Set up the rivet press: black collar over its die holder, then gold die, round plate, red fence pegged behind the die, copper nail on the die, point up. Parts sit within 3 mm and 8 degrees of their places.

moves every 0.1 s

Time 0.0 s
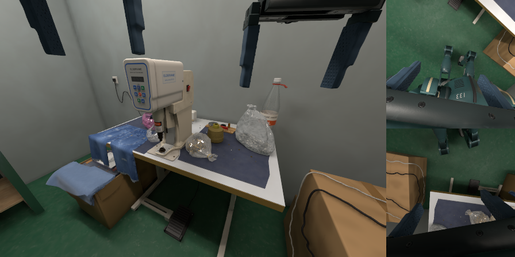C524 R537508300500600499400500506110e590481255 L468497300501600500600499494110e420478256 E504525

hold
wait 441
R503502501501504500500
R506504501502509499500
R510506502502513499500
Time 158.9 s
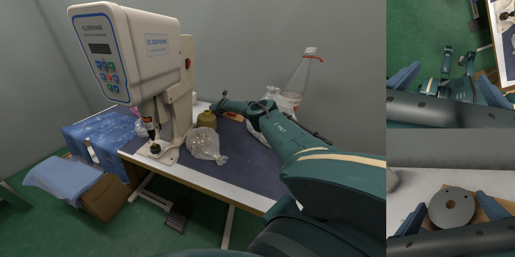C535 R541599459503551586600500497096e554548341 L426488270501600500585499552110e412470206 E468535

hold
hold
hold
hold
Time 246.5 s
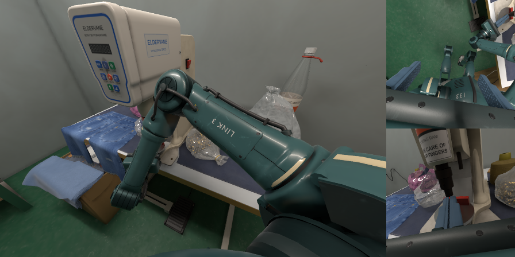C535 R458584353508500600600500492001e491523319 L426488270501600500585499552110e412470206 E468535

hold
hold
hold
hold
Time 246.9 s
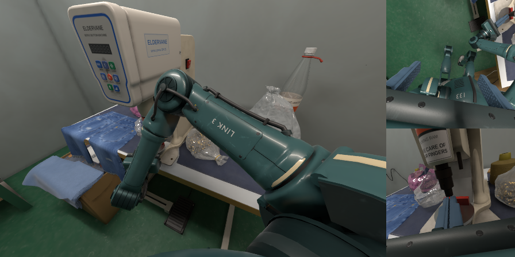C535 R458584353508500600600500492001e491523319 L426488270501600500585499552110e412470206 E468535

hold
hold
hold
hold
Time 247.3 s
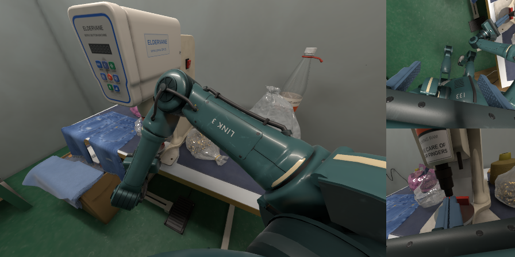C535 R458584353508500600600500492001e491523319 L426488270501600500585499552110e412470206 E468535

hold
hold
hold
R501500505
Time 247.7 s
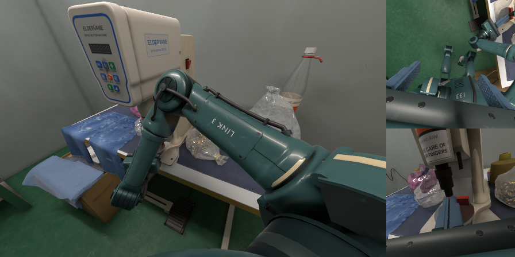C535 R458584353508500600600500492001e491523319 L426488270501600500585499552110e412470206 E468535

R501501503
R500501501
R500501500
R500501499
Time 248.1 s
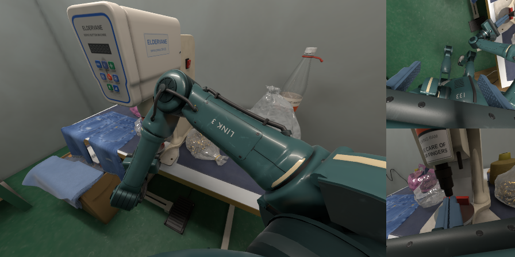C535 R458584353509500600600500491001e490523319 L426488270501600500585499552110e412470206 E468535

hold
hold
hold
hold
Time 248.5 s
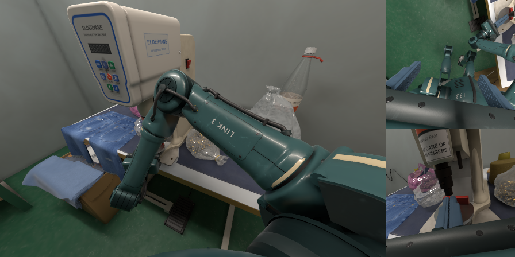C535 R458584352509500600600500491001e490523319 L426488270501600500585499552110e412470206 E468535

hold
hold
hold
hold
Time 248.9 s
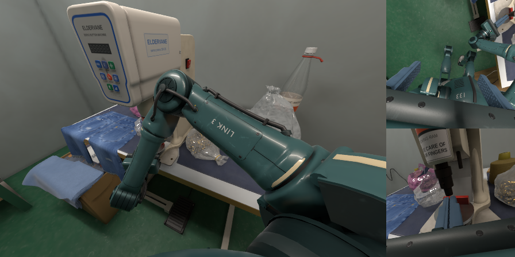C535 R458584352509501600600500491001e490523319 L426488270501600500585499552110e412470206 E468535

R500500502
R500500503
R501500503
R501500503
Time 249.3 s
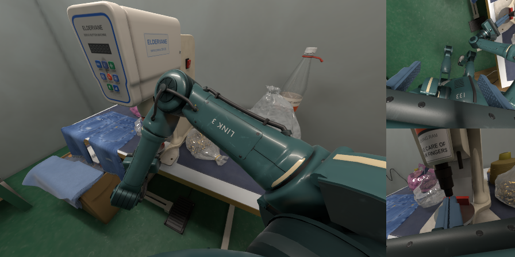C535 R458584353509501600600500491001e491523319 L426488270501600500585499552110e412470206 E468535

R501500504
R500500504
hold
hold
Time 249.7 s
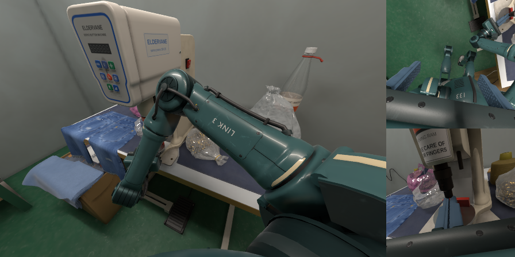C535 R458584354509501600600500491001e491523319 L426488270501600500585499552110e412470206 E468535

hold
hold
hold
hold
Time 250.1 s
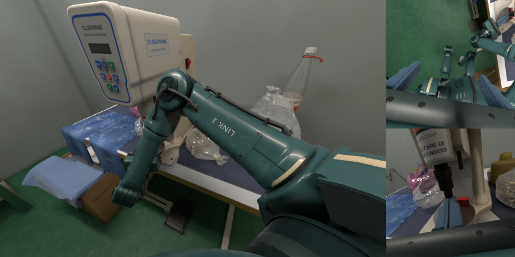C535 R458584354509501600600500491001e491523319 L426488270501600500585499552110e412470206 E468535

hold
hold
hold
hold
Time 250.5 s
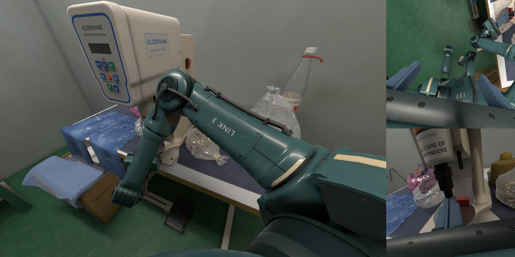C535 R458584354509501600600500491001e491523319 L426488270501600500585499552110e412470206 E468535

hold
hold
hold
hold
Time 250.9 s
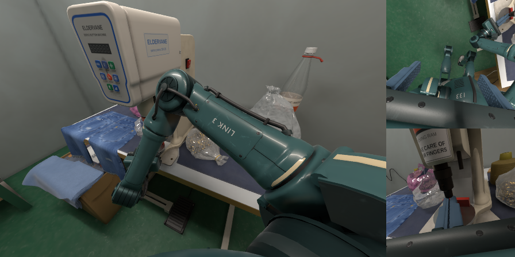C535 R458584354509501600600500491001e491523319 L426488270501600500585499552110e412470206 E468535

hold
hold
hold
hold
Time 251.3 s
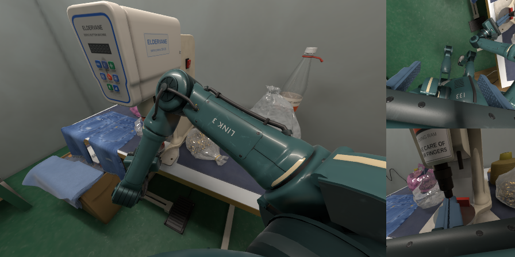C535 R458584354509501600600500491001e491523319 L426488270501600500585499552110e412470206 E468535

hold
hold
hold
hold
